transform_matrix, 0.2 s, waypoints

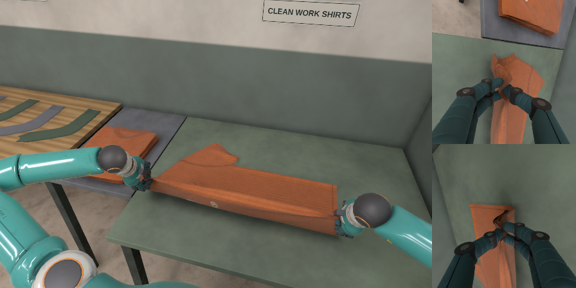R 506 -320 130, 55 0 -83, -83 0 -55, 0, tips 0 -9 145, 12 6 146, -12 5 146. L 507 298 130, 56 0 -83, 83 1 56, 0, tips 0 6 145, 12 -8 146, -12 -7 145. Base. Camera -82 -111 787, 77 22 -60, 28 -96 0
right matrix: 0.000 -0.834 0.551 0.506 -1.000 -0.003 -0.004 -0.320 0.005 -0.551 -0.834 0.130; gripper: 0.000; thumb: 0.000 -0.009 0.145; index: 0.012 0.006 0.146; middle: -0.012 0.005 0.146
left matrix: -0.006 0.829 0.560 0.507 1.000 0.006 0.003 0.298 -0.001 0.560 -0.829 0.130; gripper: 0.000; thumb: 0.000 0.006 0.145; index: 0.012 -0.008 0.146; middle: -0.012 -0.007 0.145
base: 0.000 0.000 0.000

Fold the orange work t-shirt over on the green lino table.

right matrix: 0.000 -0.826 0.563 0.490 -1.000 -0.004 -0.007 -0.320 0.008 -0.563 -0.826 0.114; thumb: 0.000 0.021 0.125; index: 0.012 -0.017 0.133; middle: -0.012 -0.019 0.132
left matrix: -0.006 0.823 0.568 0.490 1.000 0.004 0.006 0.300 0.002 0.568 -0.823 0.114; thumb: 0.000 -0.024 0.124; index: 0.012 0.017 0.133; middle: -0.012 0.016 0.132
